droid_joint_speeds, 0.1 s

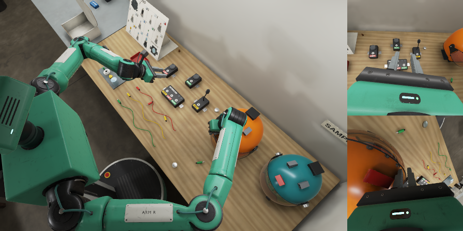R joints 86 30 -96 74 -70 82 157, 652 -132 221, -25 26 -93, -86 38 33, 13. L joints 52 57 -58 132 -151 81 67, 575 249 299, 76 0 -65, 0 -100 0, 33. Torso joints 741. Base. Camera 412 -460 1205, 10 45 -89, 89 -44 -12

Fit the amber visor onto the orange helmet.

[0.09, 0.04, 0.03, 0.04, 0.05, 0.09, 0.02, 0.88, 0.00, 0.00, 0.00, 0.01, 0.00, 0.00, 0.00, 0.70, 0.000, 0.000, 0.000, 0.00]
